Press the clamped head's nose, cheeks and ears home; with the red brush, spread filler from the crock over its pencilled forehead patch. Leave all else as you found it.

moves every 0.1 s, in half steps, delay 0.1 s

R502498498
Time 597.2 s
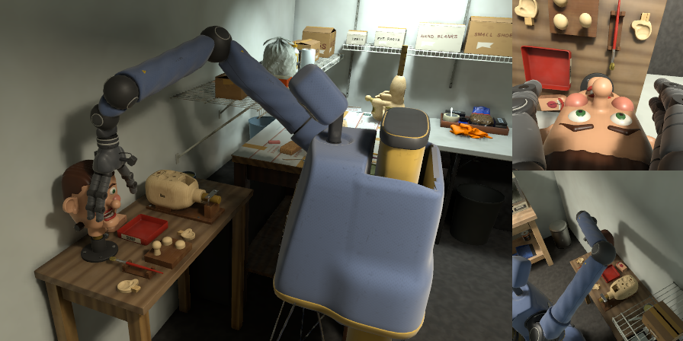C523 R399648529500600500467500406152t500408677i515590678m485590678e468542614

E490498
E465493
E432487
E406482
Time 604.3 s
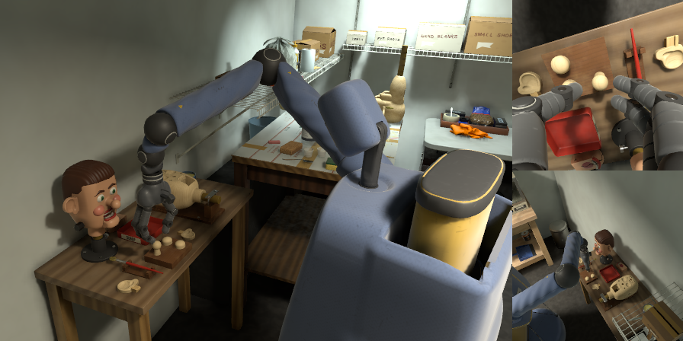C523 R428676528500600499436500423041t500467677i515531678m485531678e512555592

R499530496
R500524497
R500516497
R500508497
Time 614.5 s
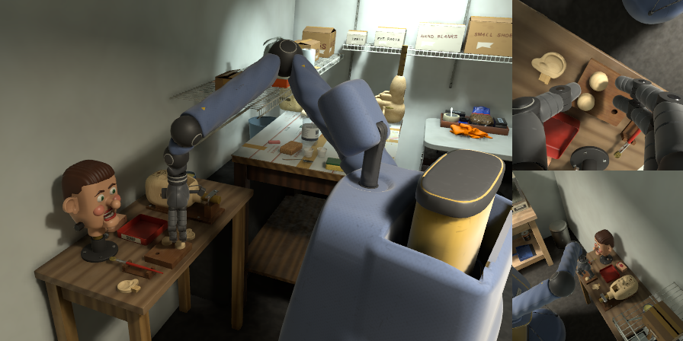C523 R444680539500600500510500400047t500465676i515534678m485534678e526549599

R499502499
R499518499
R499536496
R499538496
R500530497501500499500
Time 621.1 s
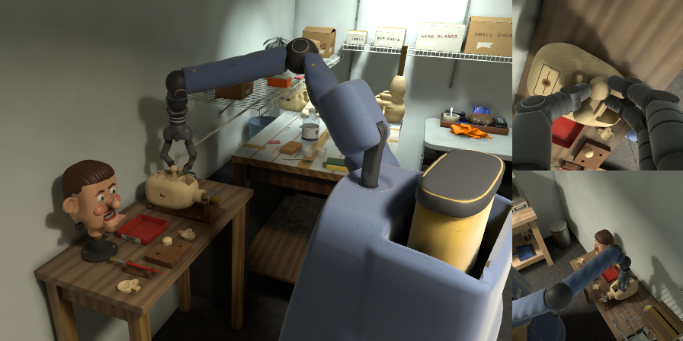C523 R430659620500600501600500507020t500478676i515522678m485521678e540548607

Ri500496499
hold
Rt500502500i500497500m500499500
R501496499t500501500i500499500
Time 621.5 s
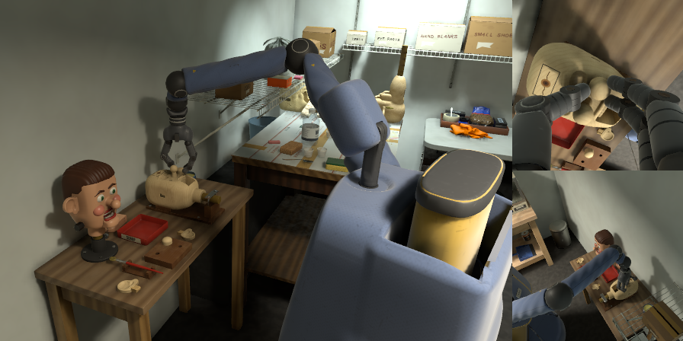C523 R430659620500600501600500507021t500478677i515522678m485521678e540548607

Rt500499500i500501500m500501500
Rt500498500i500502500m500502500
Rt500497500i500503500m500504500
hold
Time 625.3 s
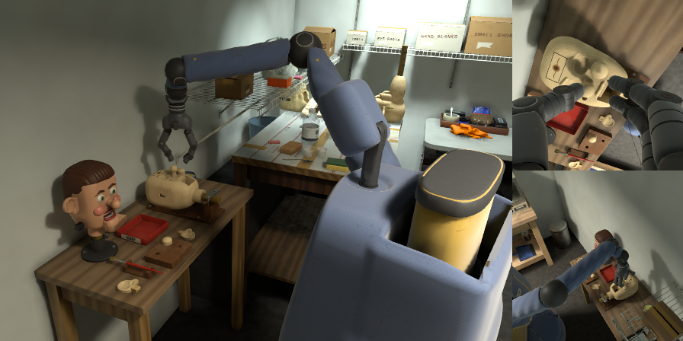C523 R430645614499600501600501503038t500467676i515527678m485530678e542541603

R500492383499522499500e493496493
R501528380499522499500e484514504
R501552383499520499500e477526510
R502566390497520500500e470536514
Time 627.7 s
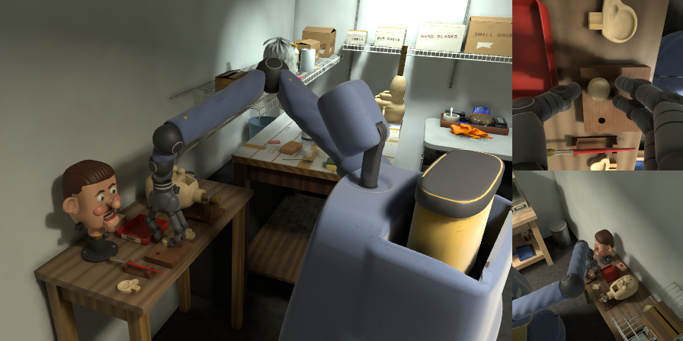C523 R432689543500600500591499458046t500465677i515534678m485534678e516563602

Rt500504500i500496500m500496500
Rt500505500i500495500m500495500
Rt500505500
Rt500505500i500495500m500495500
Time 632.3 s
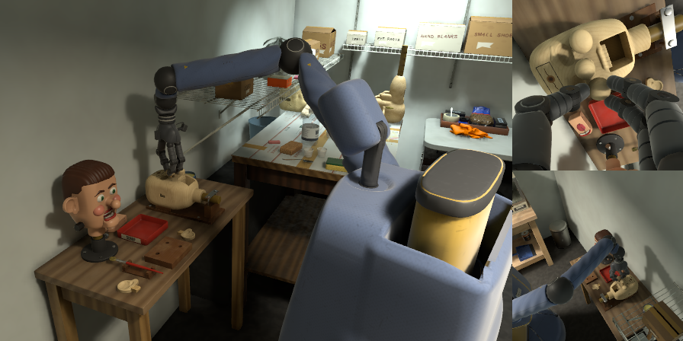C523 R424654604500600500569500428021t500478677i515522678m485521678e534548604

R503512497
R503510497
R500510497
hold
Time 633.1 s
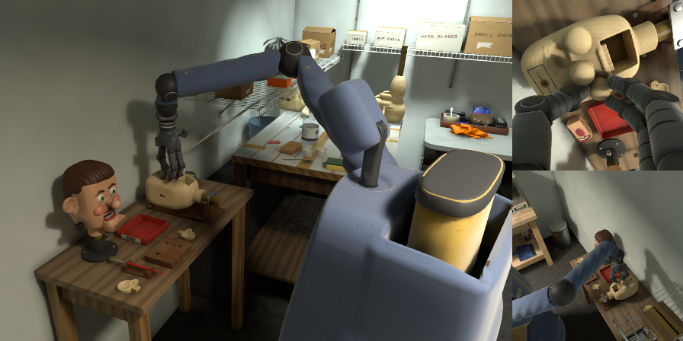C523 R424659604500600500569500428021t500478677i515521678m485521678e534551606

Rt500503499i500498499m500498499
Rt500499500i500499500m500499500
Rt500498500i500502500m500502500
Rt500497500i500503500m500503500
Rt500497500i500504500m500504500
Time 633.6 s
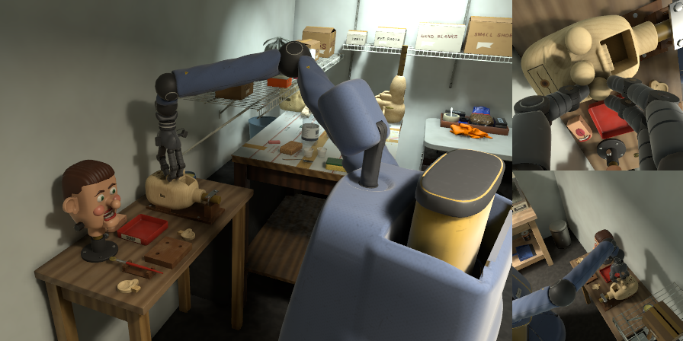C523 R424659604500600500569500428023t500476677i515522678m485521678e534551606

hold
hold
hold
R500494497
R500490497
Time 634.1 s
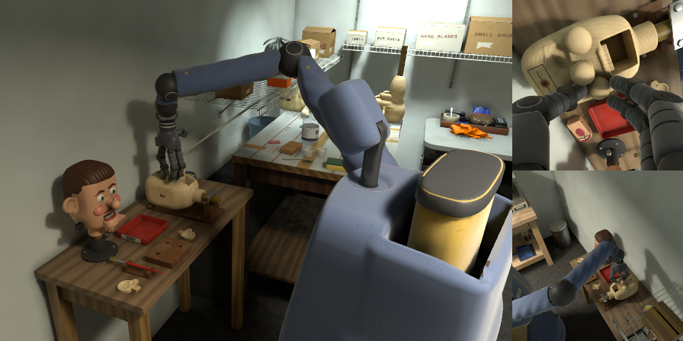C523 R424659604500600500569500428029t500473677i515526678m485525678e534551606

R502486496t500506500i500495500m500495500
R502488496
R500492497i500495500m500495500
Rt500504499i500497499m500497499
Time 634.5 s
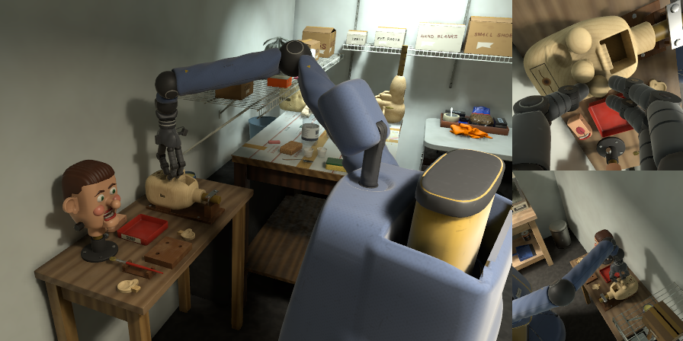C523 R424657604500600500569500428023t500477677i515523678m485522678e534550605

Rt500501500i500498500m500499500
Rt500502500i500496500m500497500
Rt500506498i500495499m500495499
Rt500501500i500497500m500498500
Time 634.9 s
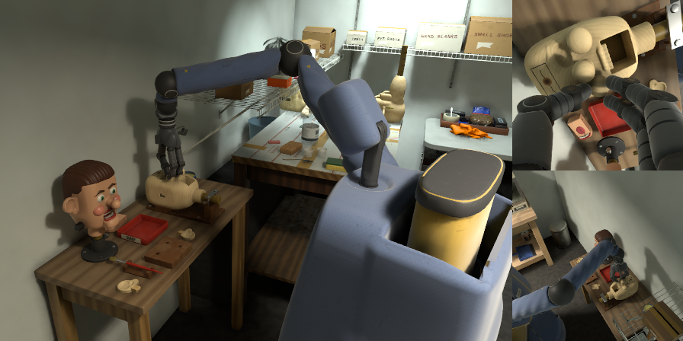C523 R424657604500600500569500428016t500481677i515519678m485519678e534550605

Rt500509497i500494498m500494498
Rt500502501i500497501m500498501
R501500499t500503501i500501501m500497501
R500504497t500501502m500502501
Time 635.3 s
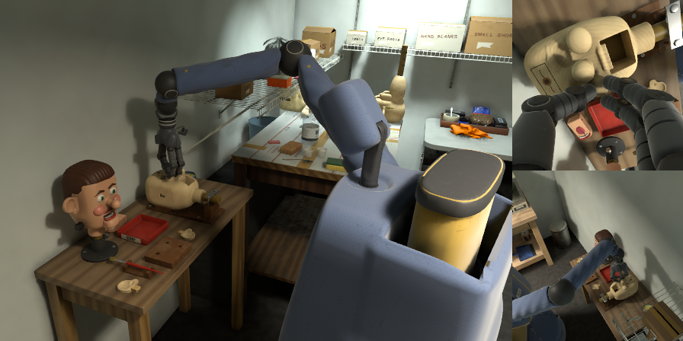C523 R424657604500600500569500428006t500487675i515515678m485515678e534550605

R500508497t500503501
R500510497t500504501
R500514497t500499500i500498499m500499499
R502518496t500511495i500488496m500488496
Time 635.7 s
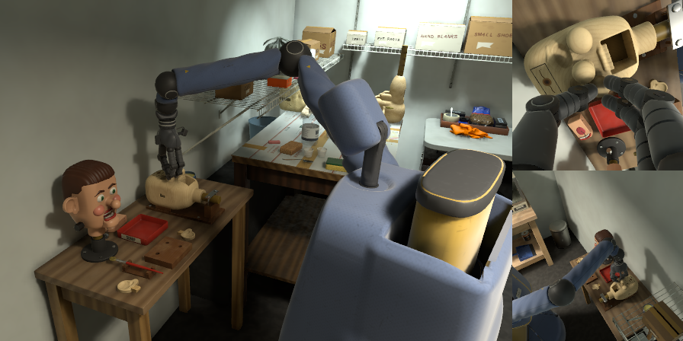C523 R424658604499600501569501428006t500489677i515518679m485517678e534550606

Rt500523487i500478491m500478491
Rt500532481i500471487m500471487
Rm500472487
hold
R500514497i500472487
R500496497t500523487i500479491m500479491
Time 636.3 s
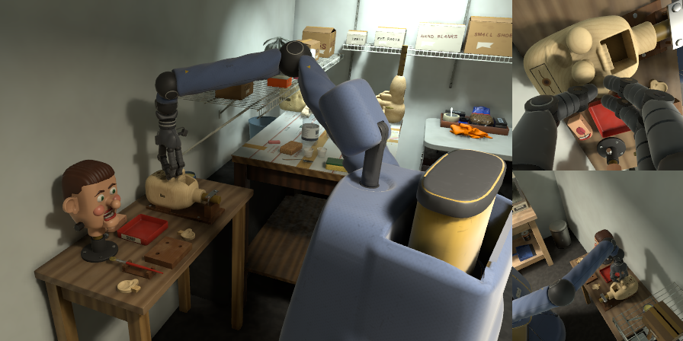C523 R424658604499600500569501428005t500489676i515517678m485516678e534550606

R502476496t500506496i500491496m500491496e502488490
R502454496t500488500i500505499m500505499e505478485
R503436494t500490501i500501499m500502499e505474482
R503442494t500481504i500513502m500513502e501480483
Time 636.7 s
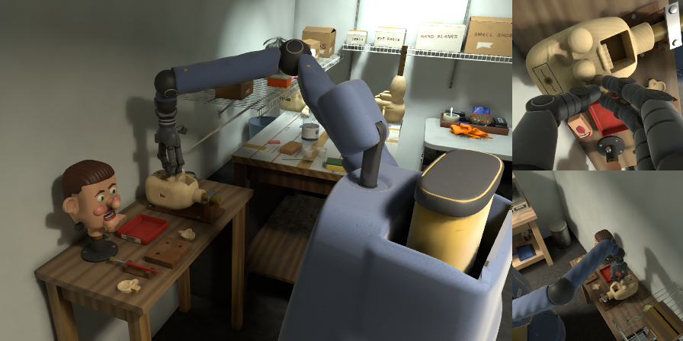C523 R424654604500600500569500428000t500492673i515513676m485512676e534548604

R500460497e496488487
R499478499e495496491
hold
hold
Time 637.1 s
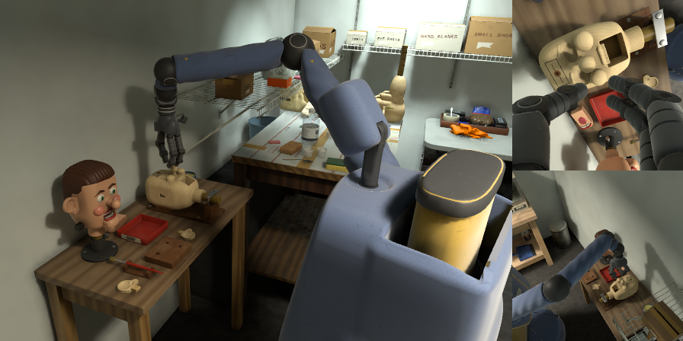C523 R424645604500600500569501428028t500474677i515525678m485524678e535544601

Rm500501500
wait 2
Rt500497501i500503501m500503501
Rt500481505i500519505m500519505
Rt500458506i500536505m500536505
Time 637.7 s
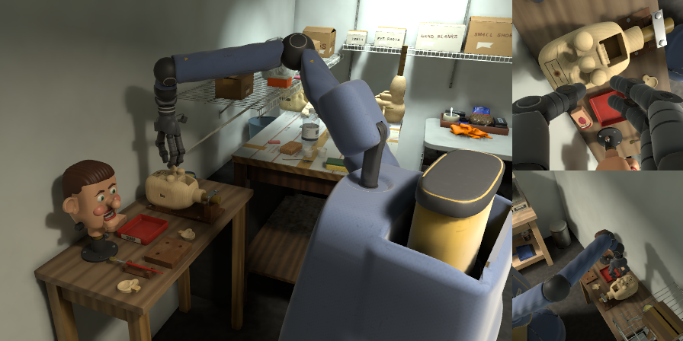C523 R424645604500600500569500428033t500472678i515527679m485527679e535544601

Rt500447500i500554500m500554500
Rt500456495i500549495m500549495
Rt500474494
Rt500485496
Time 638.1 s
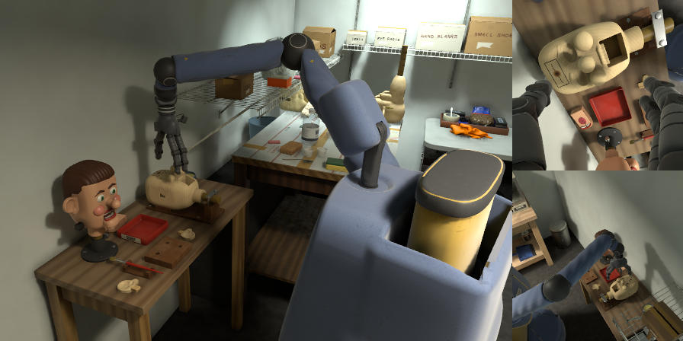C523 R424645604500600500569500428142t500417679i515582681m485582680e535544601

Rt500492498
hold
R500488489499508499500t500509500i500492500m500491500
R500472476494522497500t500513500i500488500m500488500e489494488
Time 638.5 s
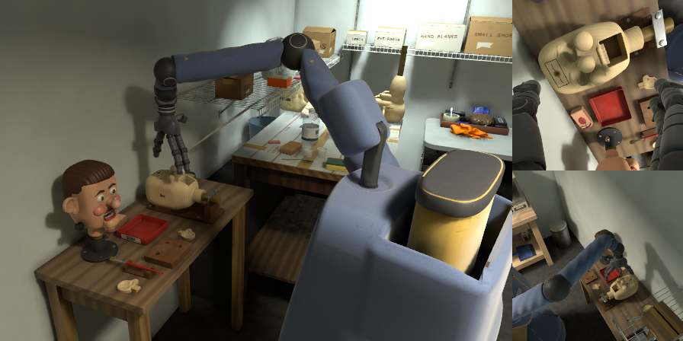C523 R424645604500600500568500427152t500407676i515590678m485590678e535544601

R500466462493536495500i500489500m500488500e490482477
R503476451492548494500t500509499i500490499m500489499e491494487
R504496442489556494500t500507500i500489500m500488500e496506501
R503514438487560495500t500507500i500489500m500488500e502518517
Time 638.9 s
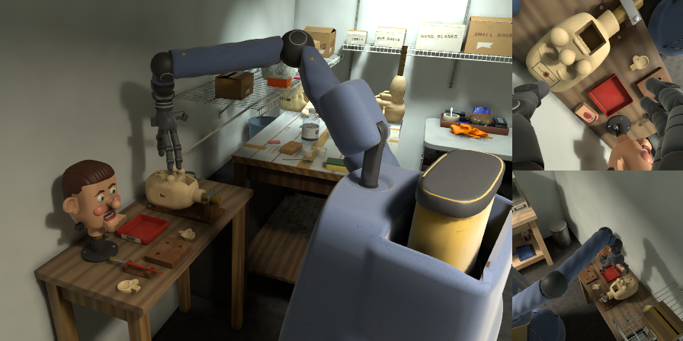C523 R424640595502600494543494410130t500422677i515575678m485574678e534541598

R503528435486562497500t500507500i500488500m500487500e510540543
R504540434485564498500t500507500i500489500m500488500e517562566
R505550435482564501500t500507500i500489500m500488500e522576577
R507556434483564502500t500508500i500488500m500488500
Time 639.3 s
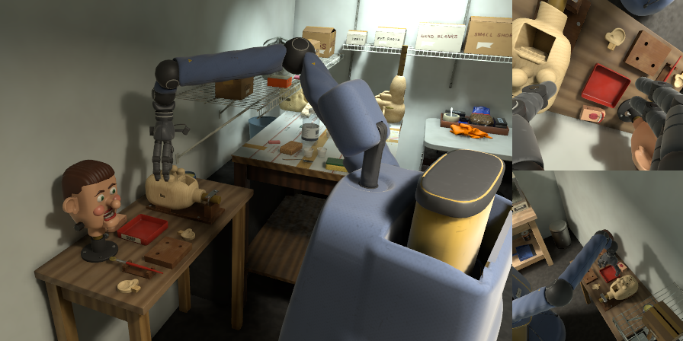C523 R425647581499599483496483401107t500431677i515561678m485559678e537548605

R507562434484564504500t500509500i500488500m500495500
R506568432486562505500t500509500i500495500m500495500
R505570438488558508500t500510500i500495500m500496500
R505570444488554508500t500510500e517598557
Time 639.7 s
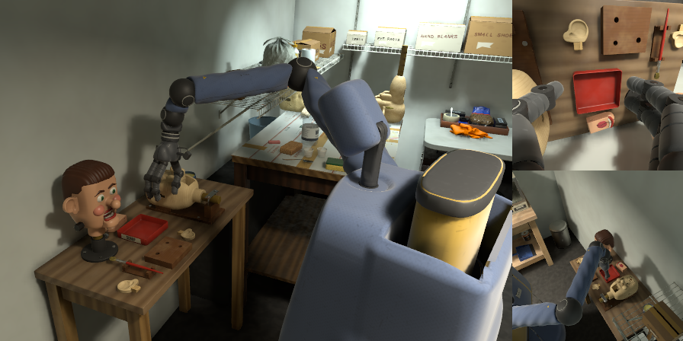C523 R426662567486596477452473416087t500441677i515550678m485551678e542565621

R505566452490546509500t500503500i500499500m500499500e515586546
R503564459491538508500t500507499i500492499m500492499e510570534
R504554466493530507500t500503500i500499500m500499500e505552523
R504544475497524506500t500509499i500493499m500493499
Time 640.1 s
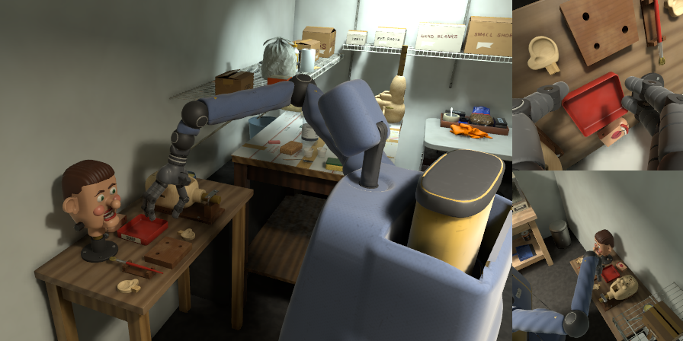C523 R426676557474594477429465438074t500449677i515546678m485546678e544582630

R502528482498516504500t500501500i500503500m500503500
R502512490
Rm500504501
hold
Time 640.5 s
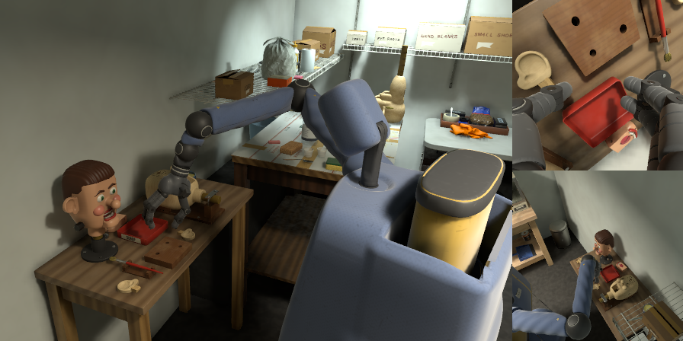C523 R427682554469593479425463446072t500452676i515547678m485546677e544587631

hold
R499518496500500500500
R499538496
R499540496
R500530497
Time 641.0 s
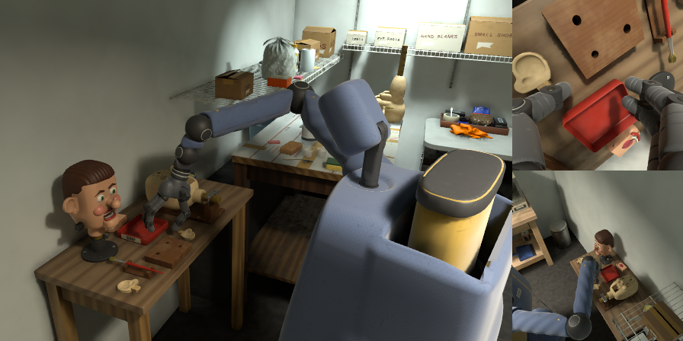C523 R427686554469593479425463446074t500451676i515547678m485548678e543590632

R507514499
R511504503
R509500513
R507498526e522502509
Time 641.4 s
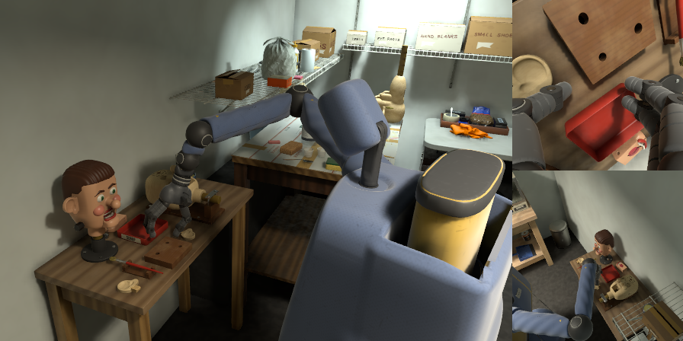C523 R428690554469593479425463446073t500452676i515547678m485548678e543593633

R509498533e526502511
R513498532t500498501e529506514
R517498528t500497501e531508515
R523498525e532508514
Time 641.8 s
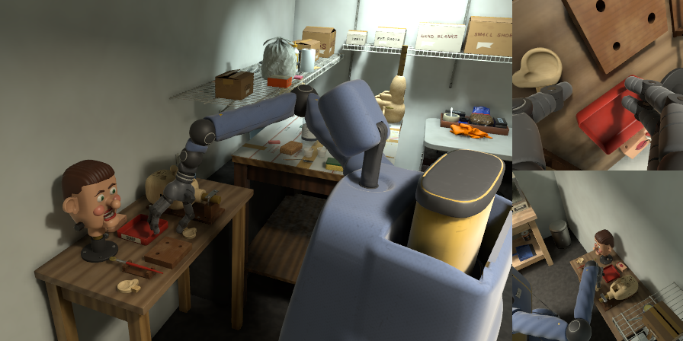C523 R430690561469593478425462446073t500452676i515547678m485548678e548593635

R526500519e535504514
R528500518
R532500514t500496500
R531500510
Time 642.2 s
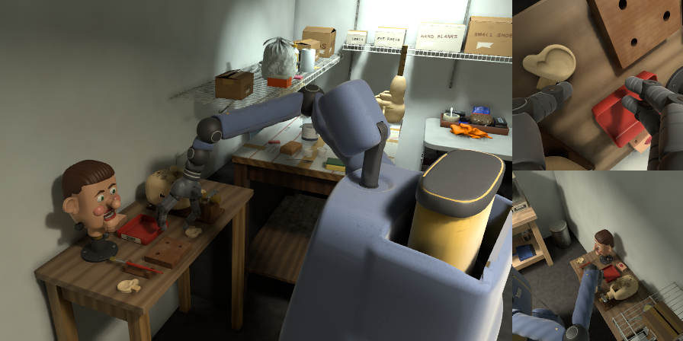C523 R435690566469593479425462446072t500453677i515547678m485548678e555593638

R520500504t500495500
R507498499499500499500
R497492497t500495500
R493484495500502500500t500503495i500495494m500496495
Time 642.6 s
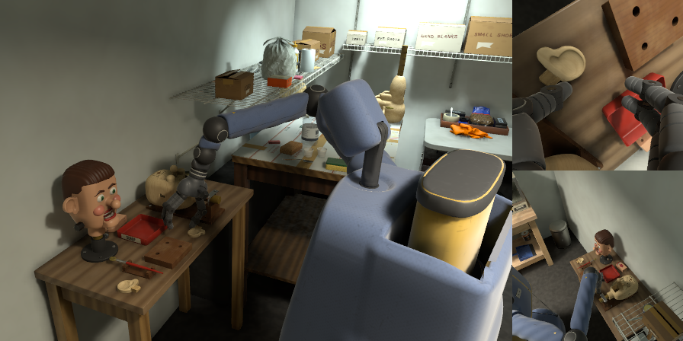C523 R439690568470593478424463446073t500451677i515547678m485548678e559593639

R496472493500504500500t500510489i500488483m500488483
R502466493500510497500t500512486i500489484m500488483
R507478493502520493500t500508490i500496492m500496492
R510496493502528490500t500503496i500499497m500499496e482484489
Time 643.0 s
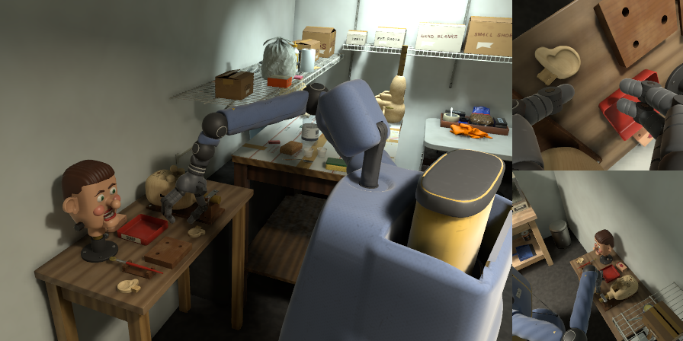C523 R439685568470593479422463449055t500459667i515536664m485536665e559591638

R510504493502530487500
R513504493501532486500t500500498i500499498
R512504492502532487500t500503498i500499499m500499499
R512504492502532487500t500506500i500494498m500494498
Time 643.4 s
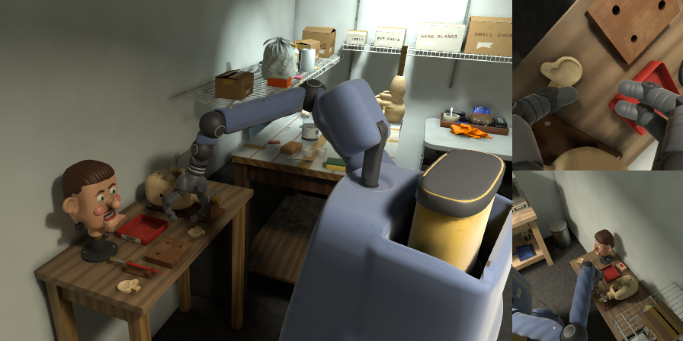C523 R441686567474596486410471468050t500462662i515535661m485535661e554588636

R512504492502532487500t500501499i500501500m500500499
R512504492502532487500t500499498i500501500m500501500e472490485
R513504493502532487500e474486483
R513504493502532487500t500499499e473476479
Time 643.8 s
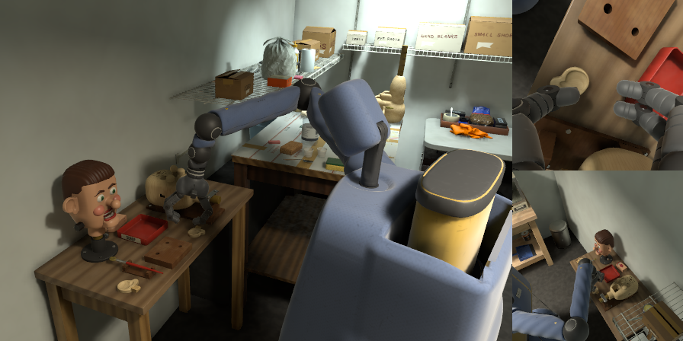C523 R444688566481598493402480492046t500465660i515534661m485533660e549585633

R510504493501532486500e473462473
R510504493501532486500e473470476
R512504492502530487500e475484482
R512504495502530487500e477480481
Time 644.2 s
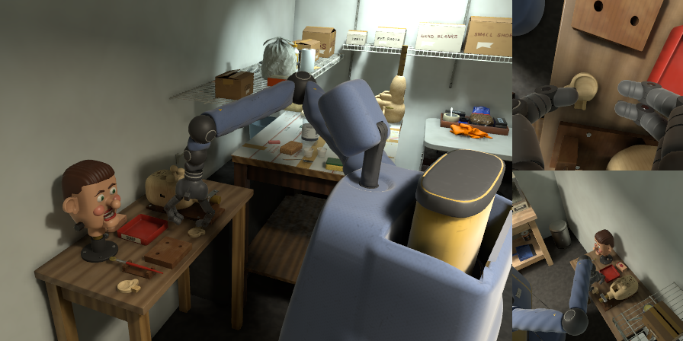C523 R447689565490599497402490516048t500464659i515535661m485535660e543579628

R512504495500528489500e480470475
R509502495502524490500e482480481
R506500495502518493500e486496491
R504500496502512496500
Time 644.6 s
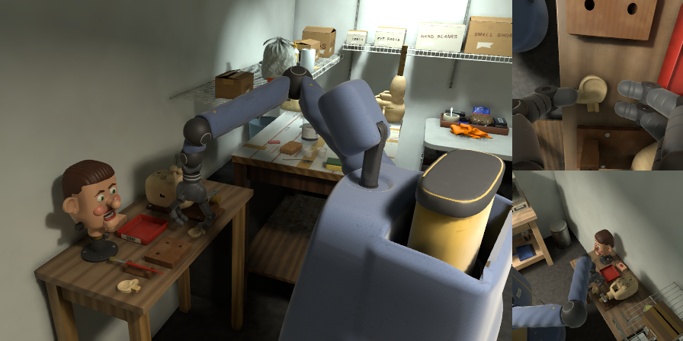C523 R449690564498600499407498537048t500464659i515535661m485535660e538573623

R503500497500506497500
hold
hold
hold
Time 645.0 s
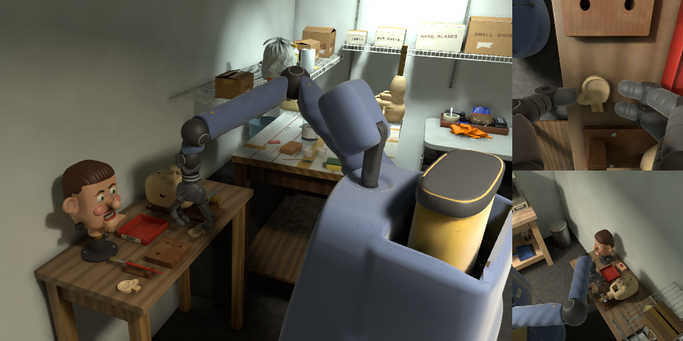C523 R450691564500600500409500542048t500464659i515535661m485535660e537573622

R506518503
R508540506503500500500
R507542505
R503530500
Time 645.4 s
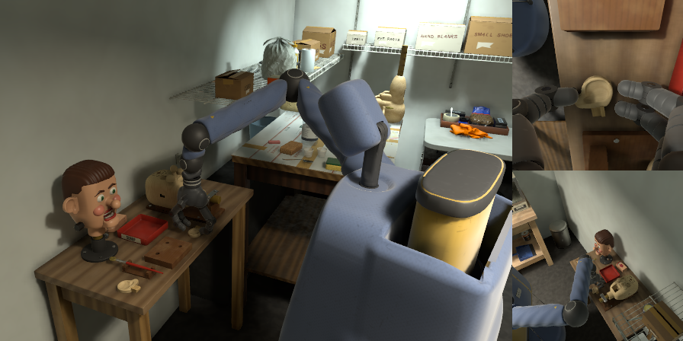C523 R451697565500600500409500542048t500464659i515535661m485535660e536576623

R501514499
hold
hold
Rt500505500i500495500m500495500
hold
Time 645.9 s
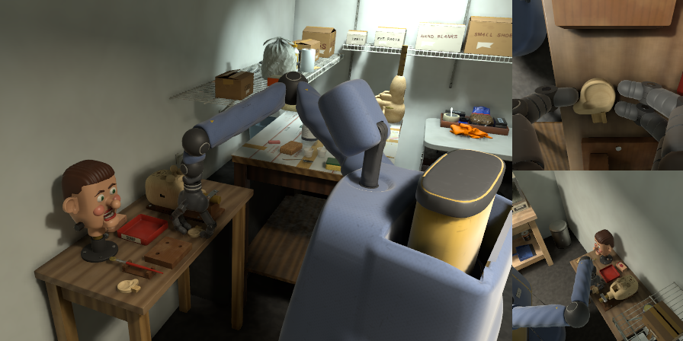C523 R451699566500600501409499542048t500464659i515535660m485535660e536579624

R501498499i500495500m500495500
Rt500501500i500495500m500499500
Rt500501499i500499499
Rt500503498i500499499m500498499
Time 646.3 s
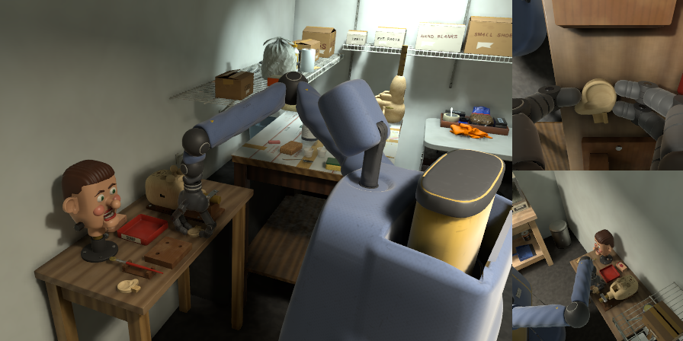C523 R451699566500600501409500542041t500467659i515530660m485531660e536579624

Rt500504498i500499499m500497499
R500498497
hold
hold
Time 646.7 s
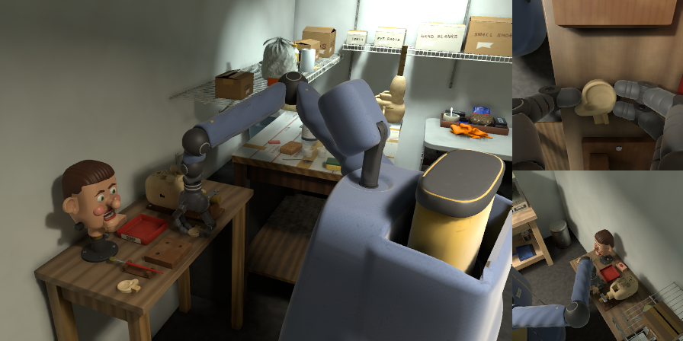C523 R451700566500600501409500542040t500468658i515530660m485531660e536579624

R500484497
R499470496e506482495
R486468485500502500500
R471472475
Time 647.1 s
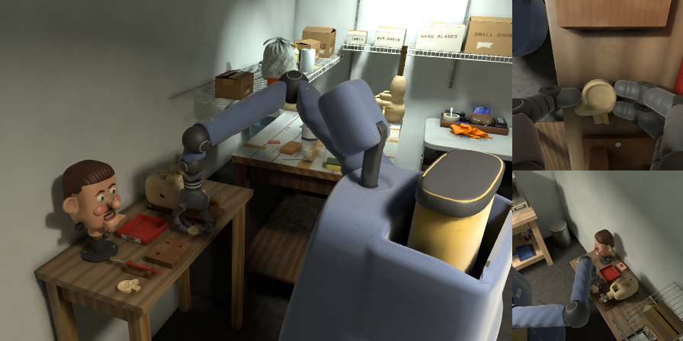C523 R451697566500600501409499542040t500468658i515530660m485531660e536577624

R452468474500502500500
R436460480500504500500
R425450501500506500500e458480463
R417446525500508500500e465458453
